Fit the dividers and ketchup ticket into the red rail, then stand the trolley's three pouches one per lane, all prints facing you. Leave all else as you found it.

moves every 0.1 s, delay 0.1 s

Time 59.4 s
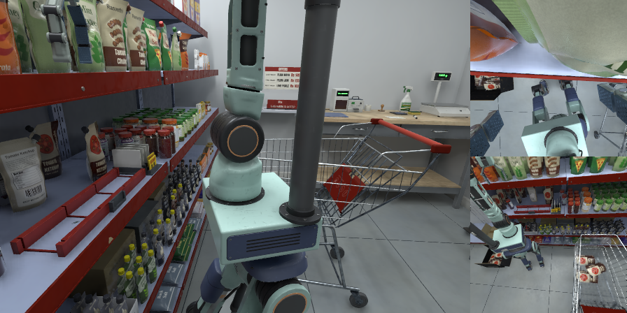C518 R422500390501600500475500597138e507448406

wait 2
Re499500504
hold
Re498500507
hold
Re498501507
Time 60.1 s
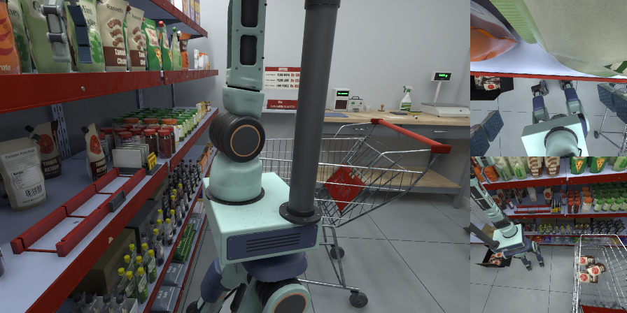C518 R422500390501600500475500597138e506448408

hold
Re498500507
hold
R500501500
hold
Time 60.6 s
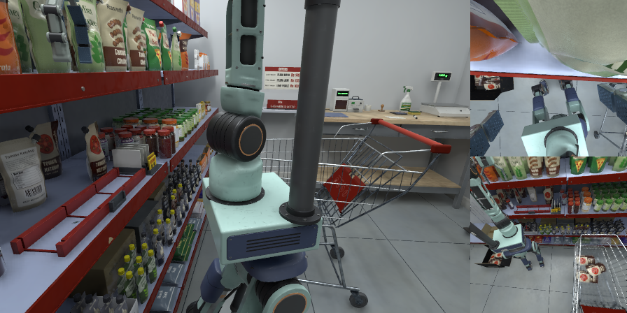C518 R422500390500600500475500597138e506448411

hold
hold
B498499500
B493496500
B486491500
B477486500
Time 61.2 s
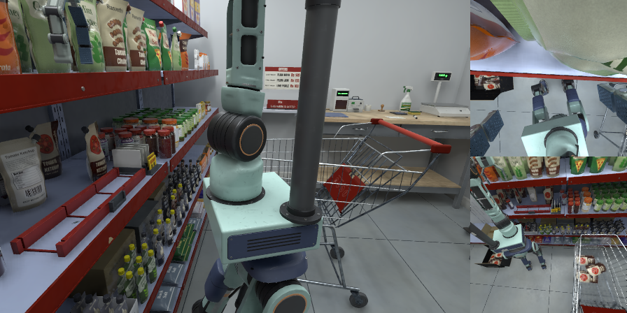C518 R423500391501600501476500597138e508448413

B469482500
R501499501 B462478500
B456474501
B451471501
B448469500
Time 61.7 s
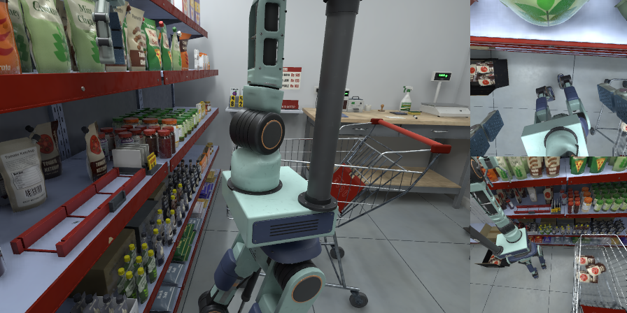C518 R440500407501600501475500597138e526448431

B445467500
B442465500
B442465500
B443466501
B445467501
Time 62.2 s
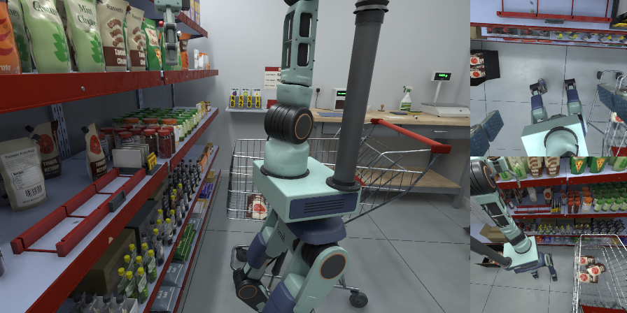C518 R468500436500600500475500597138e552448457

B447469500
B450471500
B455474500
B462477500
B469481500
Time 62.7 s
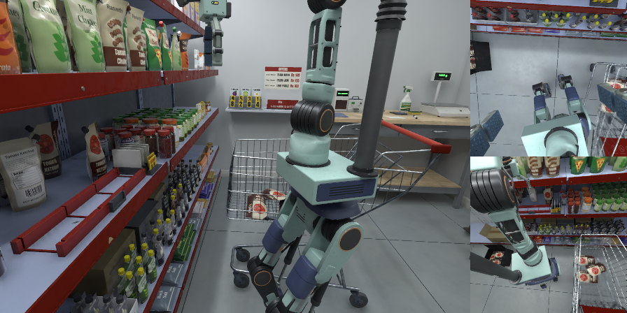C518 R488500456500600500475500597138e573448479

B476485501
B484490500
B492495500
hold
hold
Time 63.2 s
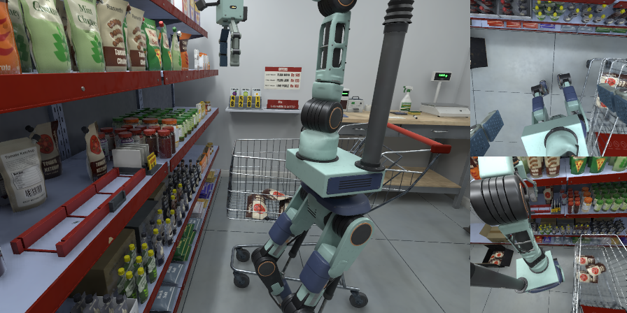C518 R495500464500600500475500597138e579448486

hold
hold
hold
R500503500
R500510500e500509500
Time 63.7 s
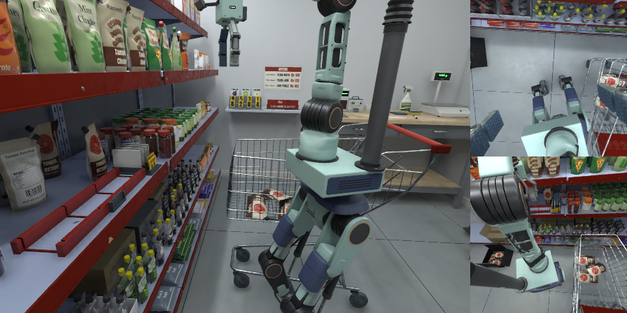C518 R495501464500600500475500597138e579448485

R500518500e500518500
R500523500e500522500
R500524500e501521501
R500523500e500521500
R500517500e499520499
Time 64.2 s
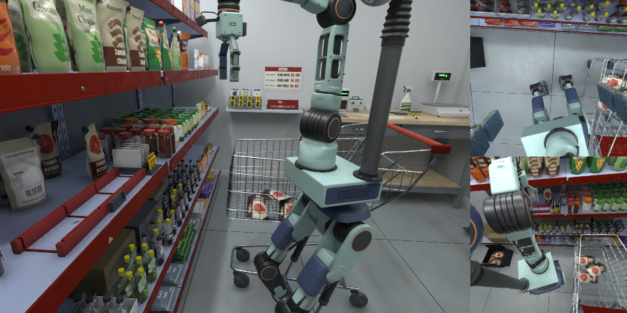C518 R495512464500600500475500597138e579459486

R500509500e499516499
hold
hold
R500500500
hold
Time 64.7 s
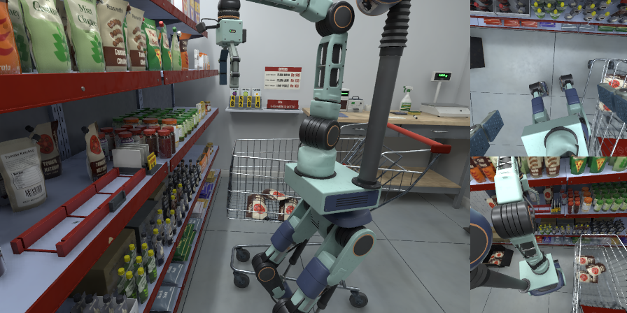C518 R495514464500600500475500597138e579463485

R500500500500500500460
R493504502500501501460
R484509505499501502460
R473516509499502503460
R465520513499503505460
R458525516498504507460
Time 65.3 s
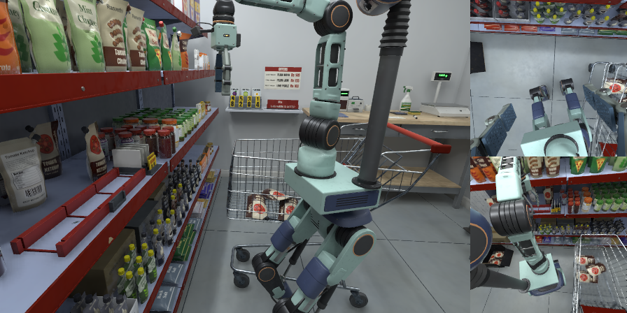C518 R487519467497600499478500597092e574463482

R453528519498504509460
R450530520498504510460
R450530520498505511460
R451530521499505512500
R452530521499504513500
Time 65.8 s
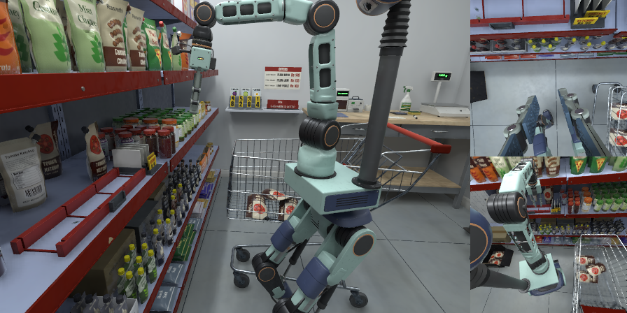C518 R458537479479598497486500599016e561464475

R452530521499504514500
R452530521499505514500
R452530522499505514500
R452531522499505514500
R453530521500506514500
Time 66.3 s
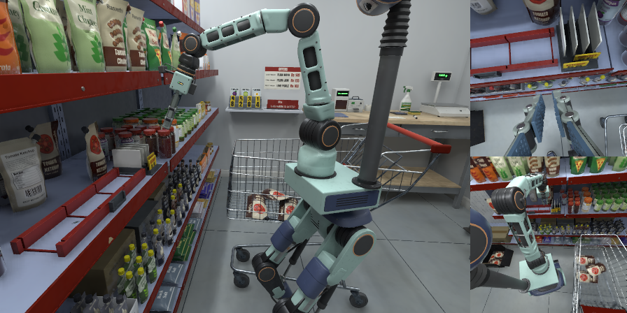C518 R435552490458591498494500600016e546468471

R453529521500507514500
R457527519500506513500
R463524517500505512500
R472517512500504509500
R480511508501504506500
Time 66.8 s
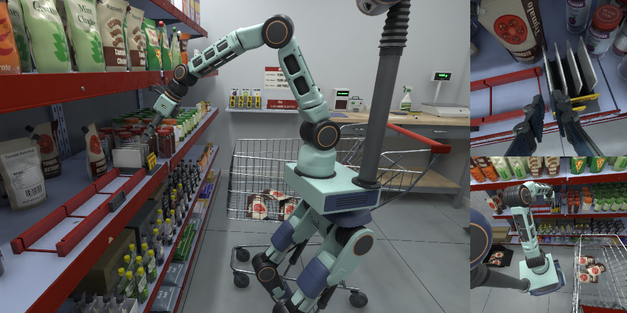C518 R412568501440580503505500600016e530475474

R488506504501502504500
hold
hold
hold
hold
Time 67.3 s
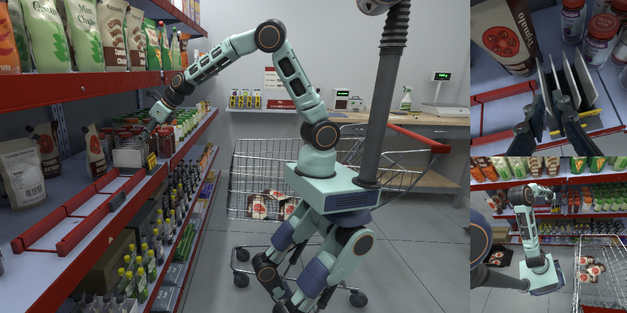C518 R408570503436577505507499600016e528476474

hold
hold
R500500499
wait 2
R495507497499500501500
R491514495498500501500
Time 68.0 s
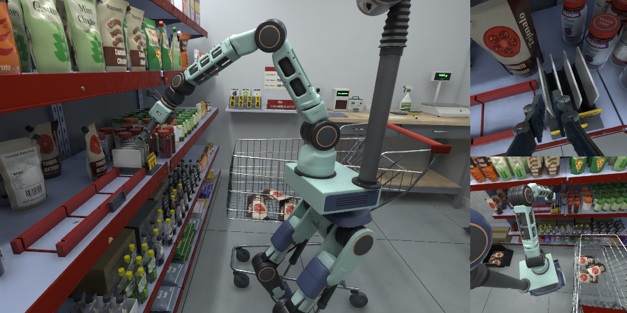C518 R408570503436577505507499600016e527477474

R491519497
R494519498
R496516500
R496514500
R498508500
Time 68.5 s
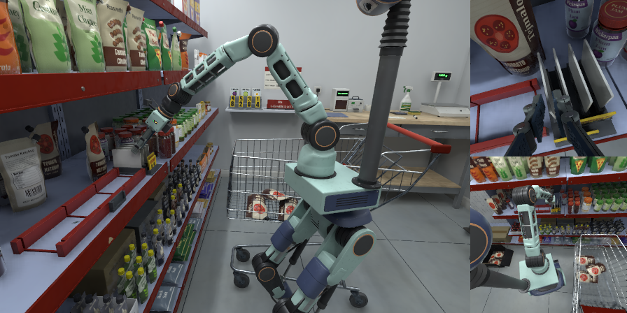C518 R404580501436577504507501600016e522481477

R499503500
hold
R500500500
R500500500500500500484
hold
hold
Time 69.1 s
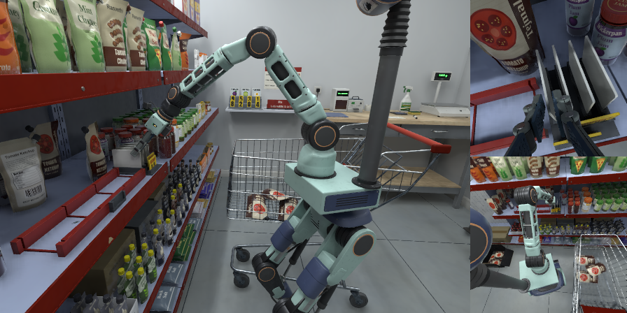C518 R404581501436576504507501600013e521481477

hold
hold
hold
R500498500
R501492500
R500485500
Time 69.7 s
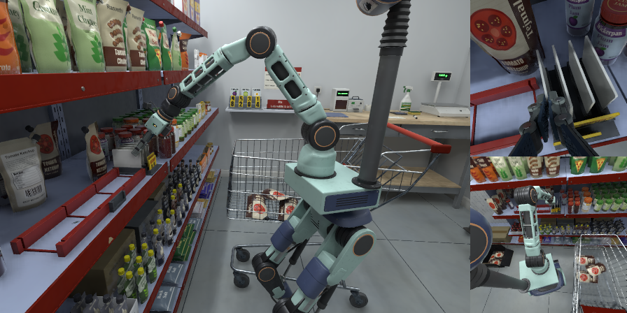C518 R404581501436577504507501600003e522480477

R500482500
R500483498
R499486490
R498489479
R497490466
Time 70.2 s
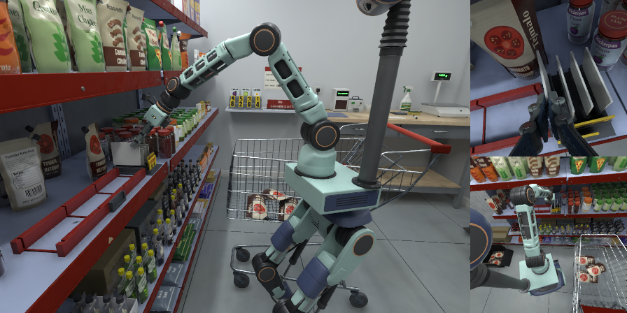C518 R403572497436577504507501600003e525479472

R496491456e505501469
R496494448e503504464
R496498442500499499500
R497500441
R497501441500499498500
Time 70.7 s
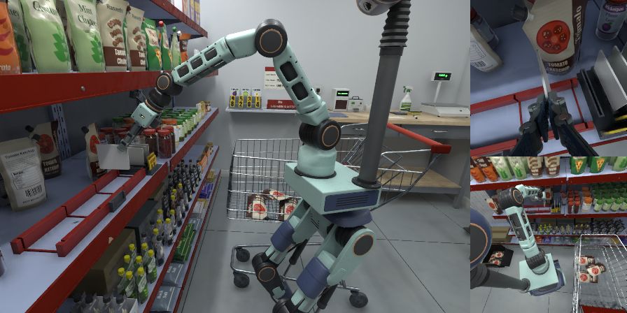C518 R401569471436577503506501600003e526481454

R497501441
R498501441500499499500
R499501440
R499500441
R499500440e504521465
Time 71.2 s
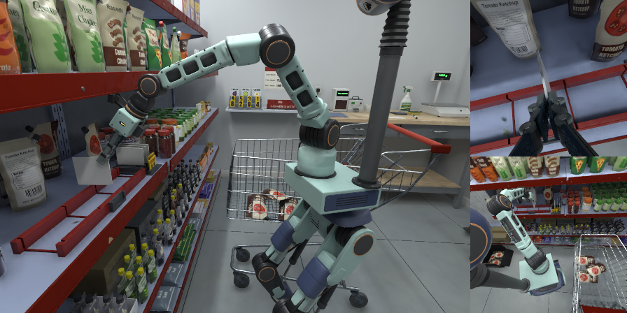C518 R400569438438579503505500600003e528489436

R500499440e504523466
R501499439500500501500e503524470
R501499441500501502500e502524474
R501501442e500526476
R501502443499500502500
